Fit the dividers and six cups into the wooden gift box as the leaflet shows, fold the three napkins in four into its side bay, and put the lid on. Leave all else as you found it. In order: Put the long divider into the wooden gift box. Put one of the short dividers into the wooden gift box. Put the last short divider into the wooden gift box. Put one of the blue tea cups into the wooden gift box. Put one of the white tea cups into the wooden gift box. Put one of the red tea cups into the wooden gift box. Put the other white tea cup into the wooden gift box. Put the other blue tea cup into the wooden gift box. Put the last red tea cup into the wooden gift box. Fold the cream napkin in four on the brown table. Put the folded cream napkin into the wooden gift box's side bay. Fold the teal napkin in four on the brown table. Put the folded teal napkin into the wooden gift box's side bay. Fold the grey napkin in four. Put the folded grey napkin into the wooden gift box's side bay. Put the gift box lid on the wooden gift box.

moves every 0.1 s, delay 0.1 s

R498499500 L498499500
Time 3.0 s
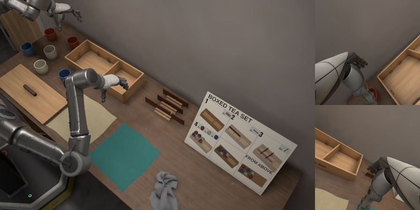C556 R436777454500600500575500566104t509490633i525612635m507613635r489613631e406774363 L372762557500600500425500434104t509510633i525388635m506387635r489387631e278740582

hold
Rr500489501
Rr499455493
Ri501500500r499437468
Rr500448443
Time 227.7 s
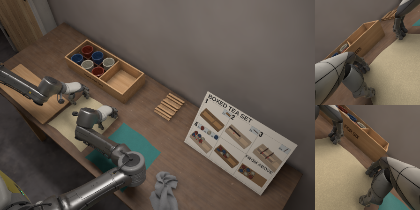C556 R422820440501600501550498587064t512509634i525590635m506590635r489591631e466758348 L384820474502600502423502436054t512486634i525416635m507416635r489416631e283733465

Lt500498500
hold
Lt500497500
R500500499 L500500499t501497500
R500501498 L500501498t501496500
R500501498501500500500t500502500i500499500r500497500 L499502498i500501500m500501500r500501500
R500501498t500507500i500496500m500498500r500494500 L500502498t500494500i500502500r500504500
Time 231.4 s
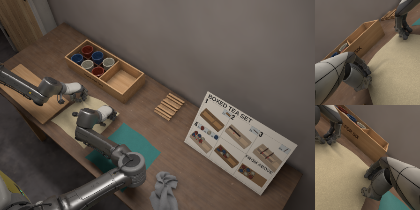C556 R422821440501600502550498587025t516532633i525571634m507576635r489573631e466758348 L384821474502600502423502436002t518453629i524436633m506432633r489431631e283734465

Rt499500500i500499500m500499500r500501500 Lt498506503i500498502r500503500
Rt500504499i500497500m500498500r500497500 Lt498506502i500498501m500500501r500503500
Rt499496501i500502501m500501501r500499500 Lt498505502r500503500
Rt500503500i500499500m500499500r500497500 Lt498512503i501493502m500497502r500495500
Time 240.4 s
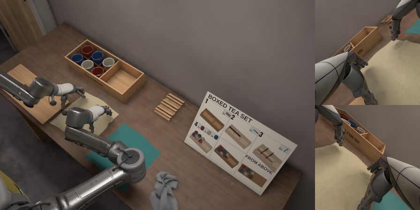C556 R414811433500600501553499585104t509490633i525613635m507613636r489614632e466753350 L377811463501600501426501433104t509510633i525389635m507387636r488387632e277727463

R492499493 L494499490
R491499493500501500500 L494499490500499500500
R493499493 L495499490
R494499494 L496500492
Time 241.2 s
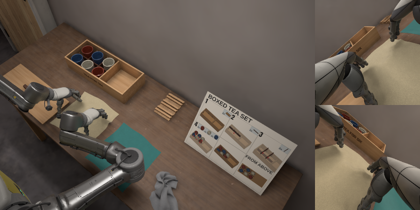C556 R409811430500600501554499584104t509490633i525613635m507613636r489614632e464755351 L374811458501600501427501432104t509510633i525389635m507387636r488387632e274728463

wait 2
R501502500 L501501500500499500500
R502505501 L501504501
R503508503 L501508501
R504510504500499500500 L502511501500499500500
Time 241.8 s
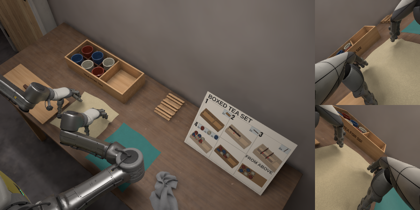C556 R410813431500600501554499584104t509490633i525613635m507613636r489614632e464756351 L374813459501600501427501431104t509510633i525389635m507387636r488387632e275730463

R504512504e499504500 L502512502
R504512504501499500500 L502511502500499500500
R503509503501499500500 L501509501
R502506502 L501506500501499500500
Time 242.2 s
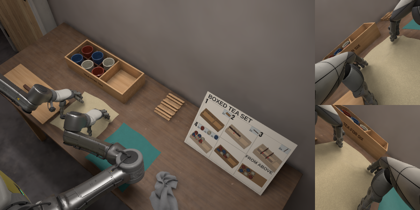C556 R412818433501600501553499585104t509490633i525613635m507613636r489614632e464758351 L375819460501600500428501430104t509510633i525389635m507387636r488387632e277733464

R501504501 L501504500
R500504499 L500504499
R500504499 L500504499
R500503499 L500503499e504499501
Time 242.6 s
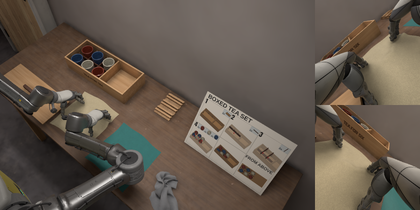C556 R412820434501600501552499585104t509490633i525613635m507613636r489614632e463760351 L375821461501600501429501430104t509510633i525389635m507387636r488387632e277735464

Le504498501
hold
R501501499
Rm500500499
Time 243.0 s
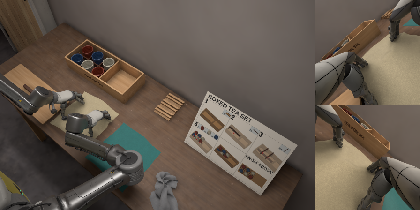C556 R412821434501600502552498585104t509490633i525613635m507613635r489614632e463760350 L375821461501600501429502430104t509510633i525389635m507387635r488387632e278734464

hold
Rm499500500
Rt500503501i500496501m499497501r500498500 Lt500497501i499500500m500502500r500501500
Rt500506502r500494500 Lt500494502m500501500r500504500
Rt500514503i500493502m500495501r500493500 Lt500486503i500505501m500503500r500505500
Rt500521504i499490503m500493501 Lt500478504i500509502m500506501
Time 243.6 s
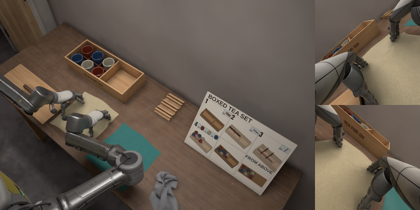C556 R412821434501600501552498585102t509492634i525609636m506612635r489609632e463760350 L375821461501600501429502430104t509509633i524390636m507388635r488390632e278734464

Rt500521503i499490502m500493501 Lt500477503i500510502m500507501r500502500
Rt500517501r500499500 Lt500483501i500506501r500502500
Rt499513500m500498500r500499500 Lt499487500m500503500r500503500
Rt499510500i500498500m500498500r500498500 Lt499490500i500503501m500502500
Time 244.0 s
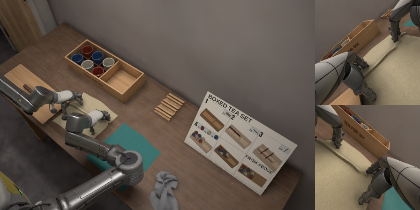C556 R412820434500600501552499585077t511508637i524598638m506605636r489606632e463759351 L375820461500600501429501430080t511493636i525399637m507394636r488393632e278734464

Rt499510499i500497499m500497499r500497500 Lt499490499i500504500m500503500r500503500
Rt499509499 Lt499489499m500503500
Rt499509499i500497500m500498500r500497500 Lt499490499i500504500r500502500
Rt499510499i500496500m500496500r500496500 Lt499490499i500505499m500504499r500504500
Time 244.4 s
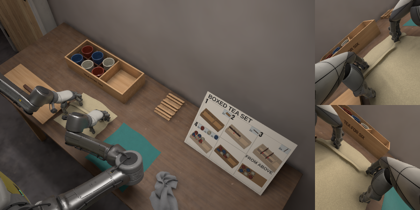C556 R412820434500600500552500585070t512512636i524595637m506601635r489603632e463759351 L375820461500600501429501430073t512489635i525402637m507398636r489396632e278734464

Rt499508498i500496499m500496500r500495500 Lt499494499i500503499r500505500
Rt499506499m500496500r500496500 Lt499497499m500503500r500506500
Rt499503499m500497500r500496500 Lt499498499i500501499m500503500r500505500
Rt498498500i500502500m500499500r500498500 Lt499501499i500500499m500501500r500502500
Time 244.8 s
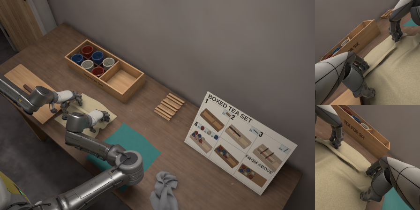C556 R412820434500600501552499585061t513516635i524591636m506597636r489598632e463759351 L375820461500600501429501430067t512487634i525405636m507402635r489403631e278734464

Rt498491500i501506500m500502500r500502500 Lt499506500i500497499m500499500r500498500
Rt498487499i501508499m500503500r500504500 Lt498510500i500495500m500497500r500495500
Rt498486499m500503500 Lt498511500
Rt498488499 Lt498511499
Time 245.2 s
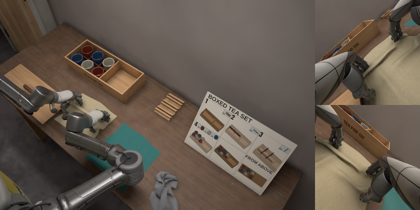C556 R412820434500600501553499585074t512508634i525598636m506598635r489599632e463760351 L376821461501600501429501430074t512491634i525401636m507401635r489400632e278734464

Rt499492499 Lt499509499m500498500
Rm500502500
Lm500499501
Rt500502500 Lt500501500
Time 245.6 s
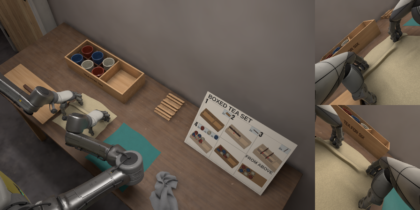C556 R412821434501600501553498585085t510498633i525600635m506599635r489600632e463760350 L376821461501600501429502430085t510501633i525400636m507400635r489399632e278734464

Rt501504501i500498500m500500501r500499500 Lt500498501m500501501r500501500
Rt500506501m500499500r500497500 Lt500495501r500503500
Rt501513501i500494500m500496500r500494500 Lt501487501i500504500m500504500r500505500
Rt501521501i499490501m500494500r500494500 Lt501479501i499509501m500506500
Rt501523500i499489500m500493500r500495500 Lt501478500i499510501m500506500
